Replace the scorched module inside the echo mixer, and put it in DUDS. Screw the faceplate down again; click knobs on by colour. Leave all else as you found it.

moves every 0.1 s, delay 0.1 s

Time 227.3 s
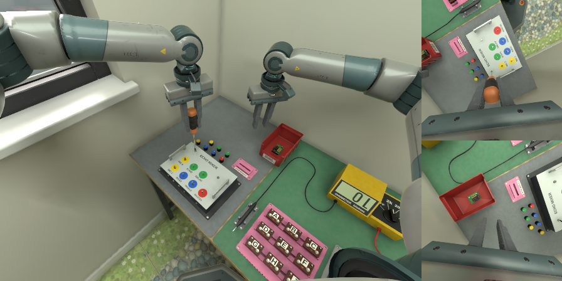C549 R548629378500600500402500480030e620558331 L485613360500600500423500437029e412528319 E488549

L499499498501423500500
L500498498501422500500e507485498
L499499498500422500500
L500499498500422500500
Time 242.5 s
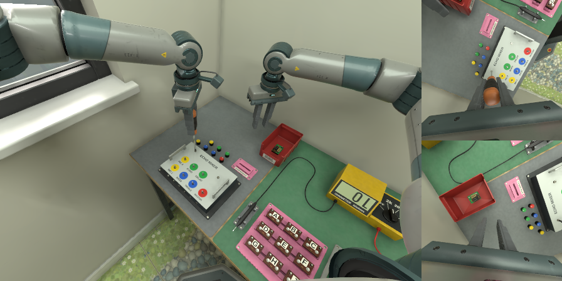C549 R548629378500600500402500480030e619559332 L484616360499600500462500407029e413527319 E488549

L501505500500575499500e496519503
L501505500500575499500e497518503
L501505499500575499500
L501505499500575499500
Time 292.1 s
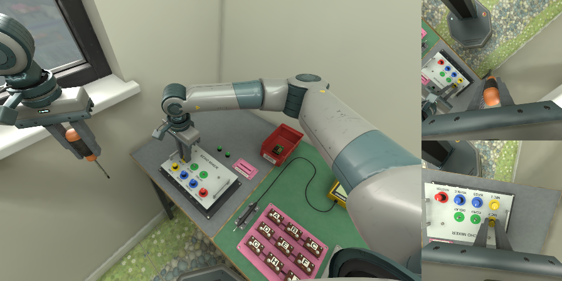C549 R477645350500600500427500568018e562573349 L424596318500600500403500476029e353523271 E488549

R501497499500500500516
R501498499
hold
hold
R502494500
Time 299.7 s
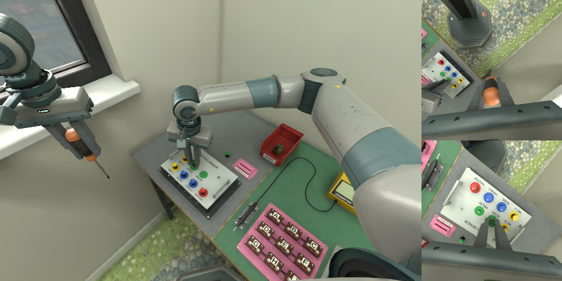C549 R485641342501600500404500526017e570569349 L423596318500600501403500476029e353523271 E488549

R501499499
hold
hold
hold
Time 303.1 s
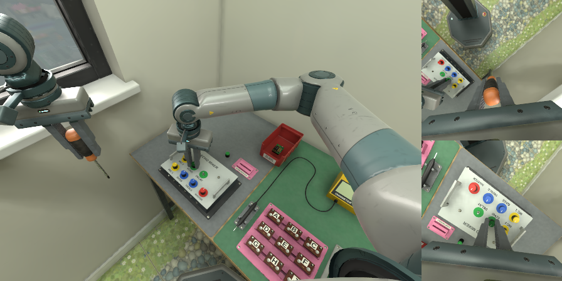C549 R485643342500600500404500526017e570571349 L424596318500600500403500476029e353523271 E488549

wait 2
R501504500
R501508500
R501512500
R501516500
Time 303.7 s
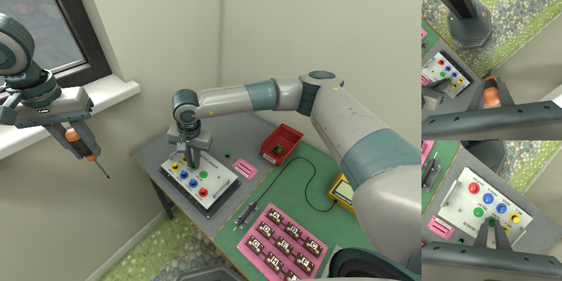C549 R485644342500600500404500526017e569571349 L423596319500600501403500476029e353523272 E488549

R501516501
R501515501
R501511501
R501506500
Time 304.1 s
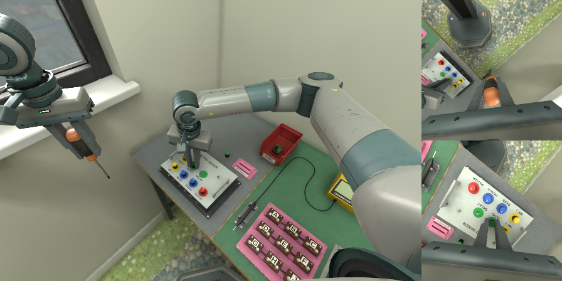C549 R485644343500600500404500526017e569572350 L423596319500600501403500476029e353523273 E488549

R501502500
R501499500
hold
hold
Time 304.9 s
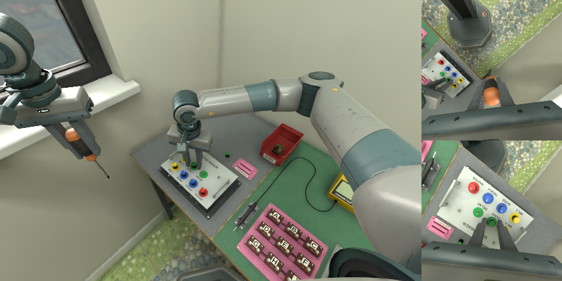C549 R485644342501600500404501526034e569571349 L424596318500600501403500476029e353523271 E488549

R501499499
R501493499
R503486500
R508481503501503500500
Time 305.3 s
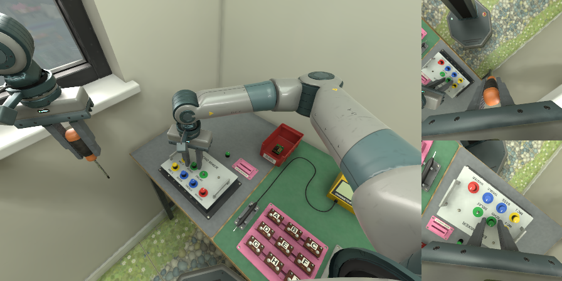C549 R485643342501600500404501526034e569571349 L424596318500600501403500476029e353523271 E488549

R516480508500506500500
R530485517500512501500
R542491525500517501500
R552496531500522500500
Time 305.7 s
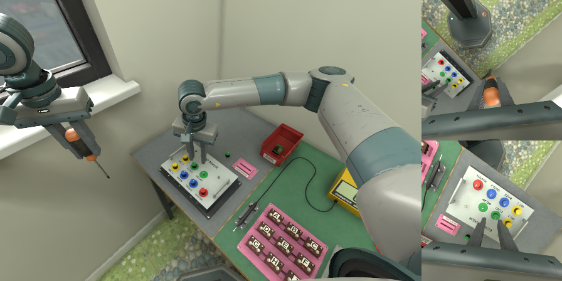C549 R493638347500600500407500537034e578567348 L424596318500600501403500476029e353523271 E488549

R556499533500524500500
R555501533500524500500
R551506531500522500500
R541517525500517500500
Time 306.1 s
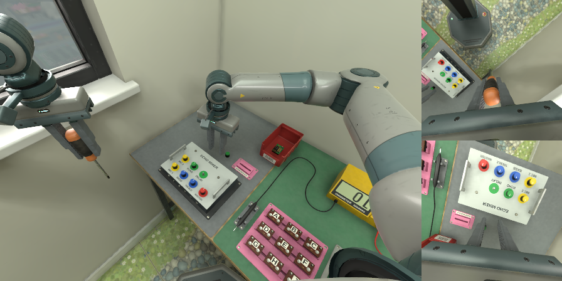C549 R510638358500600500420500560034e594567344 L423596318500600501403500476029e353523271 E488549

R531527517501512500500
R518531510501507500500
R509526504
R503517501
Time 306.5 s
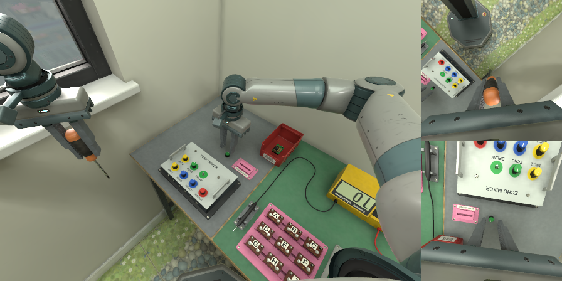C549 R517647362499600500427500568034e600572341 L423596318500600501403500476029e353523271 E488549

hold
hold
hold
hold
hold
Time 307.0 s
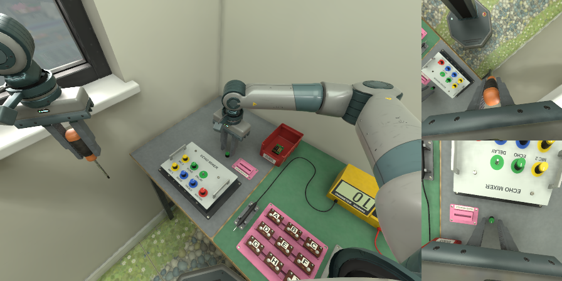C549 R518649363500600500427500568034e600573341 L423596318500600501403500476029e353523271 E488549

hold
hold
R500499499
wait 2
R500506499
R500512499500501499500
R501518498
R501518498
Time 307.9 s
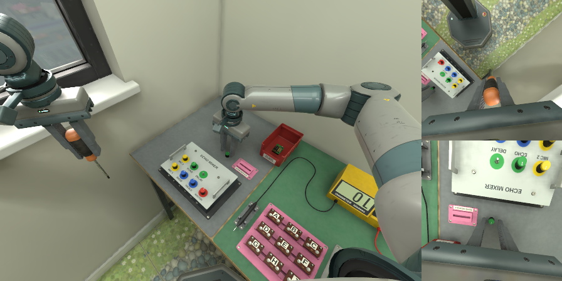C549 R517653363500600500427500569034e599574341 L423596318500600501403500476029e353523271 E488549

R501513498
hold
hold
hold
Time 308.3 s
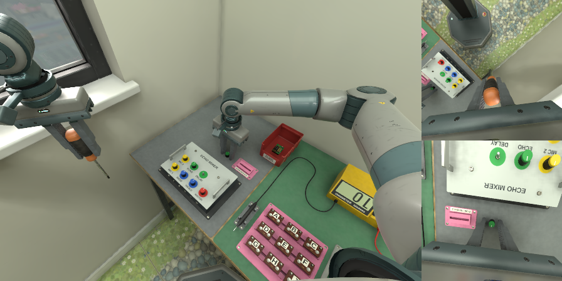C549 R518656362501600500427500569034e599576340 L423596318500600501403500476029e353523271 E488549

R500499499500500500466
hold
hold
hold
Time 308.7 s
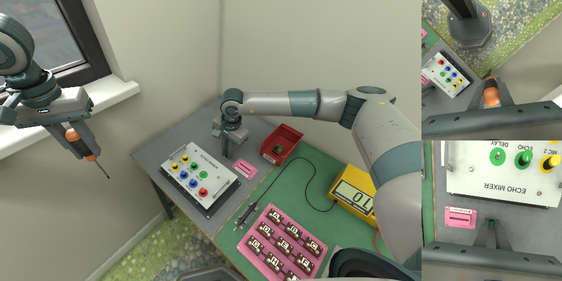C549 R518656362501600500427500569018e599576340 L423596318500600501403500476029e353523271 E488549

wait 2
R500498499
R500492499
R500483499
R500467499e501481504
R499454497e501474505
R492451490
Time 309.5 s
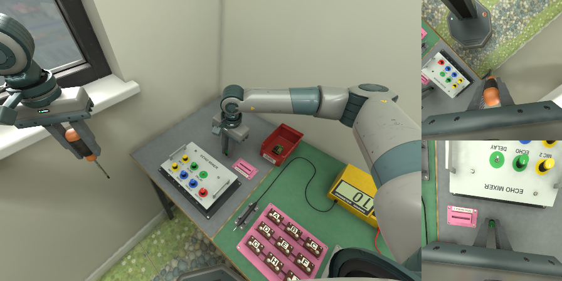C549 R517650362500600500427500569018e599571341 L423596318500600500403500476029e353523271 E488549

R485458480
R473473467
R465485456
R459494449
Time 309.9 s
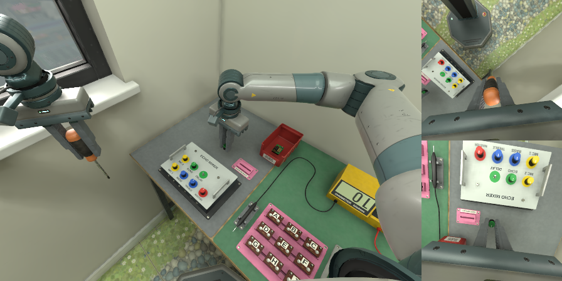C549 R512638356500600500427500569018e594567344 L423596318500600501403500476029e353523271 E488549

R457498447
R460501451
R467504458
R478510471
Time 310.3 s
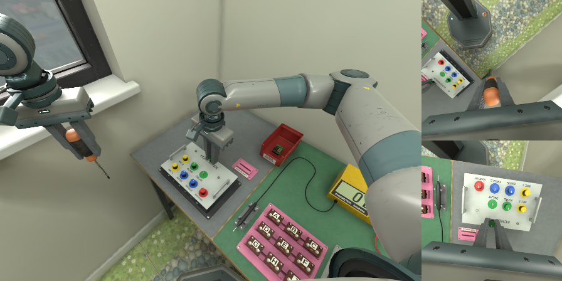C549 R498637339501600501427500569018e581570347 L424596318500600500403500476029e353523271 E488549

R488514483
R495511492
R498506497
hold
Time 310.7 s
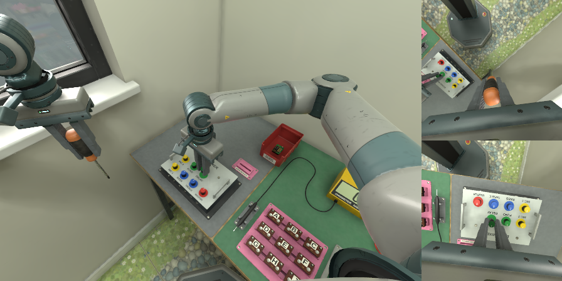C549 R494641334501600500427501569018e577573347 L424596318500600501403500476029e353523271 E488549

hold
hold
hold
R502501498
R502503498
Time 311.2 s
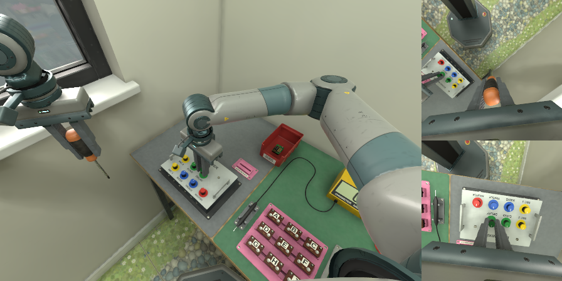C549 R494641334501600500427500569018e577573347 L424596318500600501403500476029e353523271 E488549

R502504498
R502505499
R501505499
R501505499
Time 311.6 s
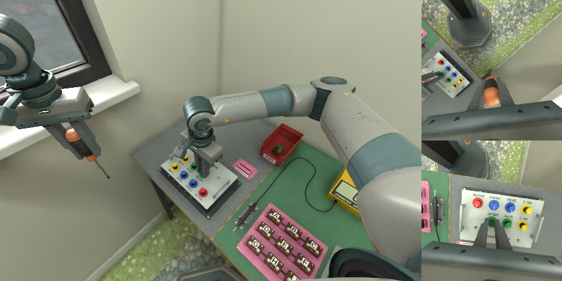C549 R494643333501600500427500569018e577574347 L424596318500600501403500476029e353523271 E488549

hold
hold
R501500499
hold
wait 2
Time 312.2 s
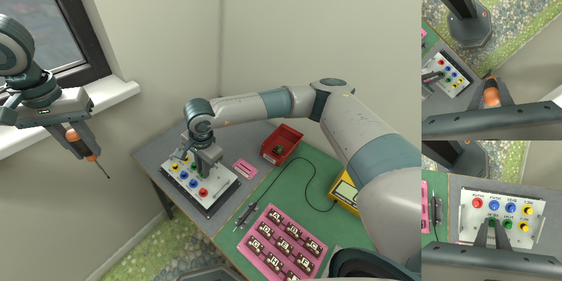C549 R494644333500600500427500569018e577575347 L424596318500600501403500476029e353523271 E488549

hold
R502499499
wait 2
R502503499
R502507499
R502510499
R502511499
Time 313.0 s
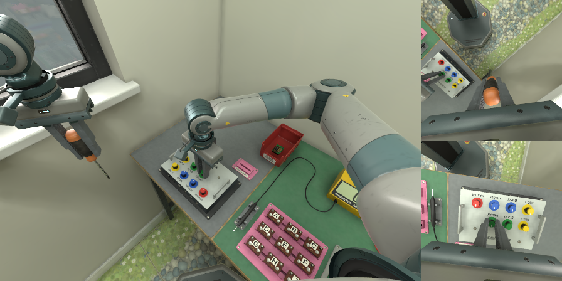C549 R494645334500600500427500569018e578575347 L424596318500600501403500476029e353523272 E488549

R502512499
hold
R502508498
R502504498
R502500498
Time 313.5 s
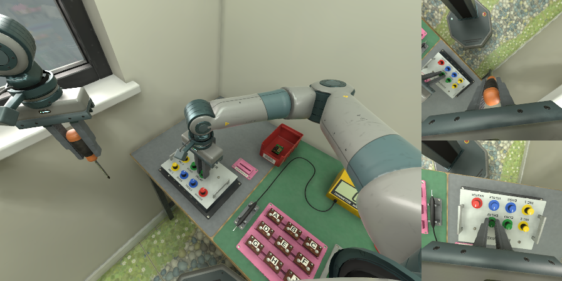C549 R494645334500600500427500569018e578576347 L423596319500600501403500476029e353523272 E488549

R502497498
hold
R502496498
hold
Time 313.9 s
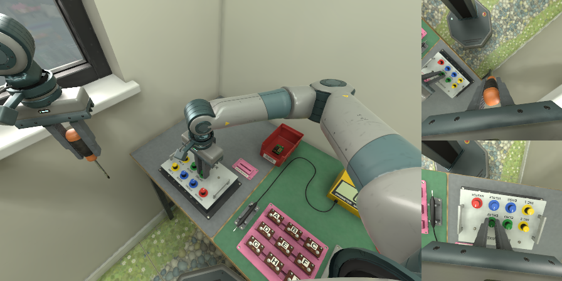C549 R494645333500600500427500569018e578575346 L424596318500600500403500476029e353523271 E488549

hold
R502498499500500500516e500496501
R502499499 L503499499
L509498500501500498500
R501500499 L518498503501500496500
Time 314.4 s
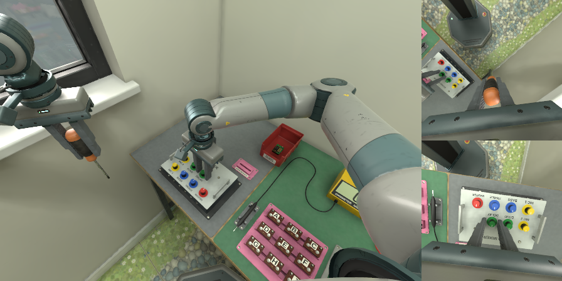C549 R494644333500600500427500569034e578574347 L424596318500600501403500476029e353523272 E488549

R500493500 L534497506502500492500
R501484499499501501500 L550495509503500488500e512503520
R505468500498504505500 L563493512504500484500e516503524
R509455500496508511500 L570493513504500483500e517503526
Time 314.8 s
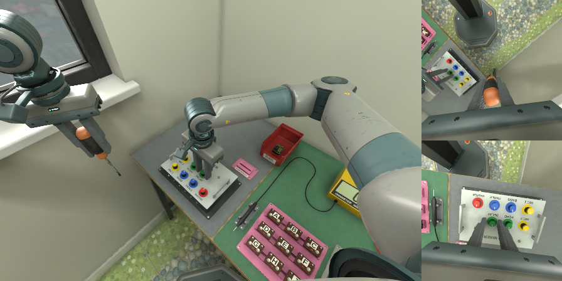C549 R494642333500600500428500569034e579572347 L435595321509600503403510476029e356523277 E488549

R515445501494514518500 L573492513504500482500e519506528
R519440502492518523516 L575492513504500481500e520510529
R524438503489520525500 L575491513505500481500e521512529
R527438504487520526500 L574491514505500481500e522513529
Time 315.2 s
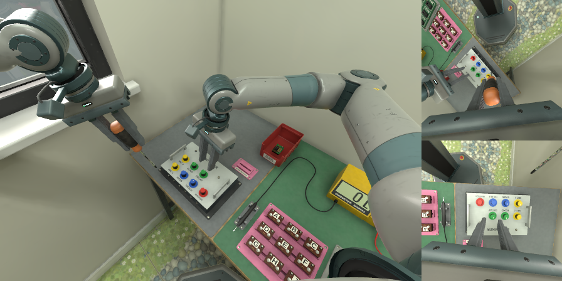C549 R499625334480598495440492580050e600567342 L458593325528596507407529477029e363525286 E488549

R529438505485519526500 L573490514505500481500e523514529
R531439505484519526500 L572491514504500481500e524516529
R531441505483518525500 L566495512504500482500e523519527
R530445505484517523500 L559501511504500484500e521522525
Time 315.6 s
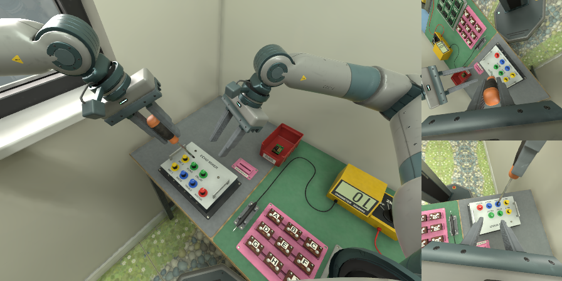C549 R508605336451586487461492592050e625564327 L481590330547588512415548479029e370529295 E488549

R524455505487514519500 L549509509504500485500e516526520
R517467504491510514500 L541516508504500486500
R509481502 L531518506503500488500
R503490500497502504500 L521517505502500491500
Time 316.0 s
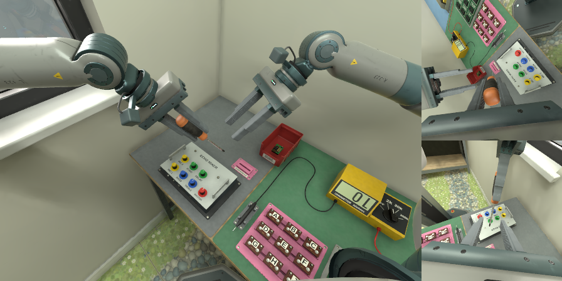C549 R515591338433572485477499597050e637563316 L497594334560578515424562481029e374537302 E488549

R500496499 L512511503
hold
hold
L500500498
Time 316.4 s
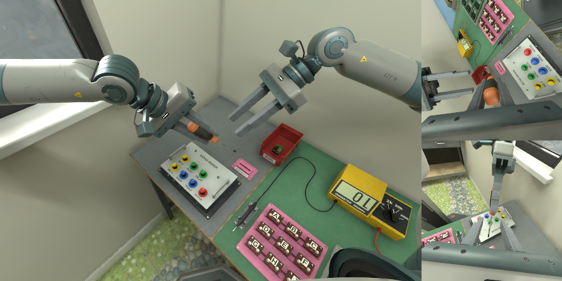C549 R516590338431571484477500597050e638563315 L501597335565575516428567482029e376541303 E488549

hold
hold
hold
hold
R497499498 L498499498
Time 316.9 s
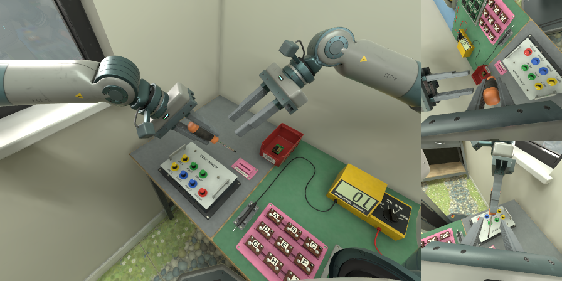C549 R516590338431571484477500597050e638563315 L501598335565575516428567482029e376542303 E488549

L497499498
hold
hold
hold
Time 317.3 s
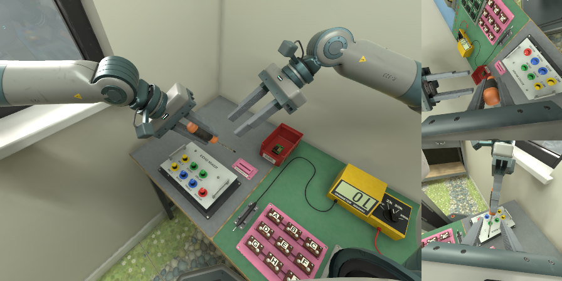C549 R516590338431571484477500597050e637563316 L501598335565575516428567482029e375542303 E488549

hold
R495503498
R489508497
R480516495
R473521494501499500500
R472524493
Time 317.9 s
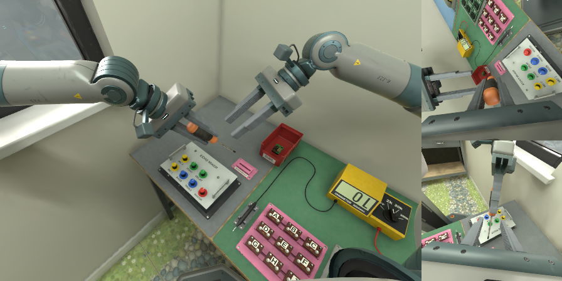C549 R512593337431571484477500597050e634565318 L501598335565575516428567482029e375542303 E488549

R474523493
R479519493500499500500
R483515494
R489509496
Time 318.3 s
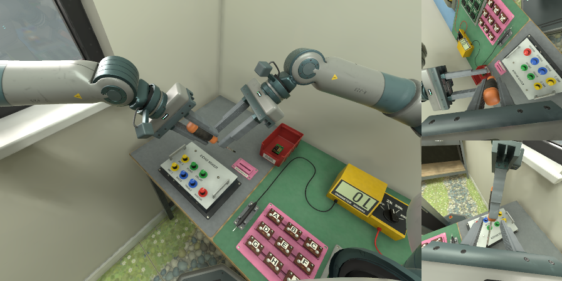C549 R504600335431571483476500597050e629570322 L501598335565575516428567482029e375542302 E488549

hold
hold
L500499499
R499499498500500500460
